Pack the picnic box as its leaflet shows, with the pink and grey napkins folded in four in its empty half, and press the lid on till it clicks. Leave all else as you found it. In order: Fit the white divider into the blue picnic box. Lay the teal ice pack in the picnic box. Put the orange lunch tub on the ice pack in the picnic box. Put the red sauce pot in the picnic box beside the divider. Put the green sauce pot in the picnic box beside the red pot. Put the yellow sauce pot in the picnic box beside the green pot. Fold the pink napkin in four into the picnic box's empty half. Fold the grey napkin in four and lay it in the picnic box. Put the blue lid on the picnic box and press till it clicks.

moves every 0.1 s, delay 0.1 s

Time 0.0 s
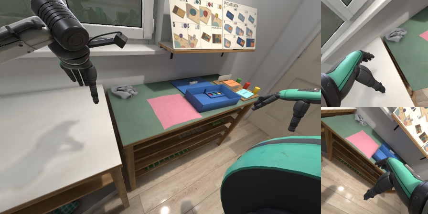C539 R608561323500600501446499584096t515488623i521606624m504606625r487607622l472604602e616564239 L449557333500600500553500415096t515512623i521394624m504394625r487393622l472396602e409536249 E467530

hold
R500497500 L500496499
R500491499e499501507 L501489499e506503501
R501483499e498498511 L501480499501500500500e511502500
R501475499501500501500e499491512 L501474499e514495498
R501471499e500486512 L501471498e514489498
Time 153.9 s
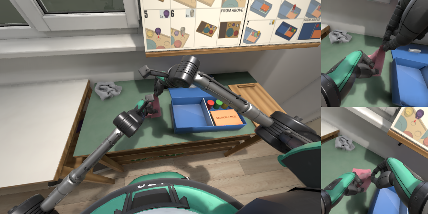C554 R497591334476597498483498598000t515542622i519554625m506545563r490543556l478542551e588577284 L495614327561574527549491413000t516459626i518446627m506457565r490459558l479460552e420599232 E492549

Ll500499499
Lm500499499r500499499
Lr500499499l500499499
R501495500499501501500 L496494501500502501500
R503484500499502503500 L486479502501508504500r499499499
R505474500499502505500 L478465504501512506500
R506471500499502506500 L477458504500512507500e472481523
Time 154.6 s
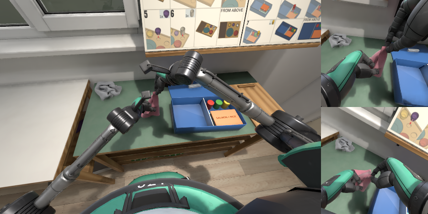C554 R498587334473596498484498599000t515542622i519554625m506545563r490543556l478542551e588576284 L491608327560576523543494410000t516459626i518446627m506455563r490457556l478458550e417598234 E492549

R506471499499502506500 L480455503500511507500e477480526
R507471499499501506500 L484453503500510507500e483481527
R507470499499500506500 L487453503500509507500
R507470498 L490452502500508508500
R506470497500500502500 L493451501500507508500
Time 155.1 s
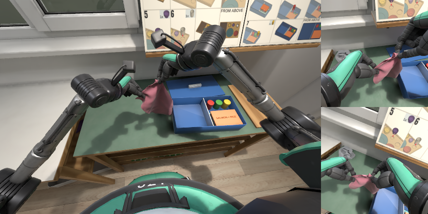C554 R501571334462593497486498599000t515542622i519554624m506545563r490543556l478542551e591573285 L482585329553584513527498404000t516459626i518446627m506455563r489457555l478458550e407588247 E492549

R505471497 L496450500500507508500
R505471496 L499450500499506509500
R505470496e498486512 L501450500499506509500
R505475497 L502458499499505508500
R503486499 L501477499
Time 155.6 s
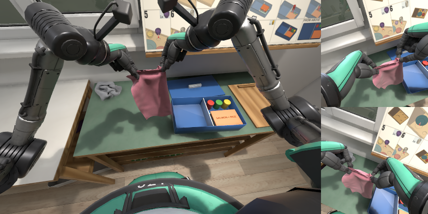C554 R503556332461592497486498599000t515542622i519554624m506545563r490543556l478542551e590568290 L480559328541591508515501401000t516459626i518445627m506455563r489457555l478458550e410576267 E492549

L500493500500501501500
hold
hold
Lt501476491
hold
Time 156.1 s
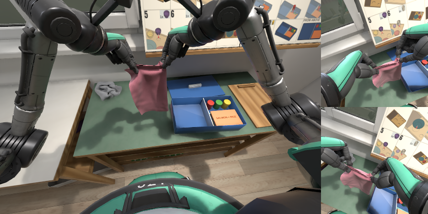C554 R504554332461592497486498599000t515542622i519554624m506545563r490543556l478542551e589566292 L480556328539592507514501401000t516459626i518445627m506455563r489457555l478458550e411572272 E492549

hold
hold
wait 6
R518499505501501501500 L517499505501501500500
R536499510502501501500 L535498511502501501500
R546500513503501500500 L545498514503502501500
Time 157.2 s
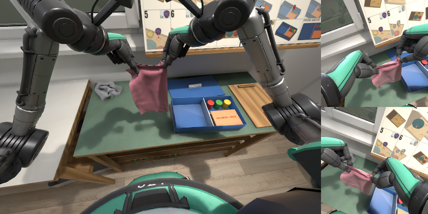C554 R506554332461592497487497599000t515542622i519554624m506545563r490543556l478542551e592566290 L483556329539592507514502401000t516458626i518445627m506455563r489457555l478458550e413572273 E492549

R546500513503501500500 L545498515503502500500
R544500513503502500500 L543499514503501500500e525489518
R542499513503502500500 L542498514504501500500e517478519
R542500513503502500500 L542498514504501500500e510469520
R544500513503502500500 L542497514504502500500e511465519
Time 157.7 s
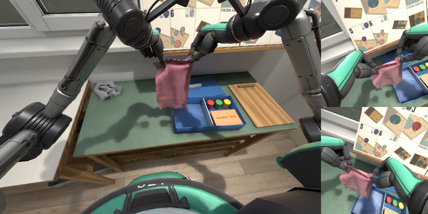C554 R529554339460592503489492599000t514542622i519554624m506545563r490543556l478542551e607564276 L505555337538592510511507401000t516458626i518445627m506455563r489457555l478458550e426566283 E492549

R545501513502502500500 L543498514503502500500e519474515
R543500513503501500500 L542498515503501499500e528484511
R537504514504501500500 L537503516505501499500e527493507
R529509516505502500500 L529508517506501500500
R516515515507501500500 L516514516507501500500
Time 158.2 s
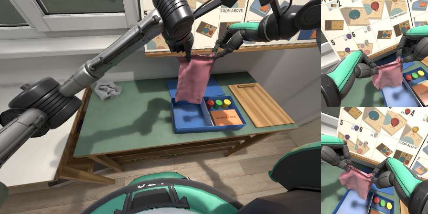C554 R551555347460591509492486599000t514542622i519554624m506545563r490543556l478542551e615564263 L527555345538591515508513401000t516458626i518445627m506455563r489457555l478458550e437554291 E492549

R505520513507501500500 L505518514508500500500
R500522509505501500500 L499522509
R499522505502500500500 L498522505
R500522502 L498522503
R500521501 L499521502
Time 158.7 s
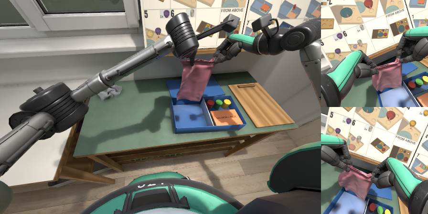C554 R555564353459590518493477597000t514542622i519554624m506545563r490543556l478542551e613571257 L531565351537590523507522403000t516458626i518445627m506455563r489457555l478458550e439558289 E492549

R500513501 L499514501
hold
hold
L500499499
hold
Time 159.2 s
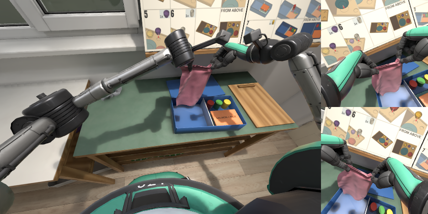C554 R555570354459590518493477597000t514542622i519554624m506545563r490543556l478542551e612573255 L531571352537590523507522403000t516458626i518445627m506455563r489457555l478458550e438561288 E492549

hold
hold
hold
hold
hold
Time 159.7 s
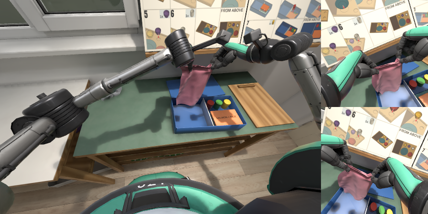C554 R555570354459590518493477597000t514542622i519554624m506545563r490543556l478542551e612573255 L531570352537590523507522403000t516458626i518445627m506455563r489457555l478458550e438561288 E492549

hold
hold
hold
hold
hold
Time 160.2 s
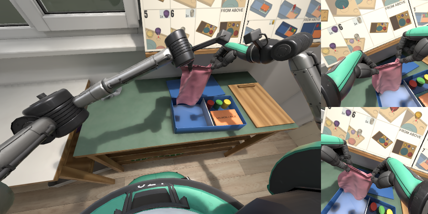C554 R555570354459590518493477597000t514542622i519554624m506545563r490543556l478542551e612573255 L531570352537590523507522403000t516458626i518445627m506455563r489457555l478458550e438561288 E492549

hold
hold
hold
R501510498 L500509498
R502520495499500500500 L501520495499500500500e497506497
R503526487496500500500 L502526487497500500500
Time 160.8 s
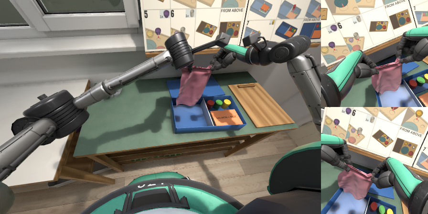C554 R555573353459590518493478597000t514542622i519554624m506545563r490543556l478542551e612574254 L531573351537590523507521403000t516458626i518445627m506455563r489457555l478458550e438561288 E492549

R503526478494500499500 L502526478494500499500
R503527470492500499500 L502527470492500499500
R503526465491500499500 L502526466491500499500
R502527464490500499500 L502526465491500500500
R502528465491500499500 L502528465491500500500e496513491
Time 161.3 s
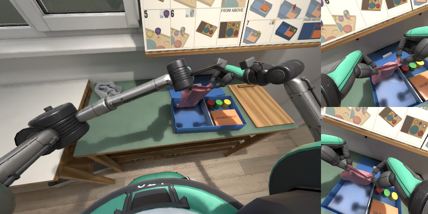C554 R557587339460591506493490599000t514542622i519554624m506545563r490543556l478542551e611578242 L533587337539592512508509401000t516458626i518445627m506455563r489457555l478458550e437569284 E492549

R503528468492500499500 L502528468492501500500
R502527471493500499500 L501527471493501499500
R502526473493500499500 L501526473494500499500
R502524476494500499500 L501524476495500500500
R501516485 L501515485496500500500
